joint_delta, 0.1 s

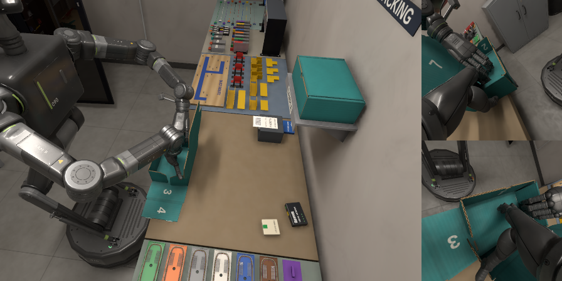R joints 69 21 -84 77 83 -74 -70, 486 -69 883, 29 -28 -91, -47 79 -39, 96, tips 15 -37 105, 21 130 107, 5 131 108, -13 131 105, -30 124 85. L joints 63 41 -83 84 109 -52 -63, 457 109 881, 0 -10 -100, 0 100 -10, 17, tips 15 -32 123, 21 -64 124, 4 -65 124, -12 -66 121, -27 -65 109. Torso joints 371. Base. Camera 685 -681 1733, -7 69 -72, 99 12 2

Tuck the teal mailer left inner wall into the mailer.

R498494491494489501504500t500502502i500500501m500504499r500500500l500501499 L466514541492555504438484t502479493i499512496m500504499r500501500l500502500 B500500500
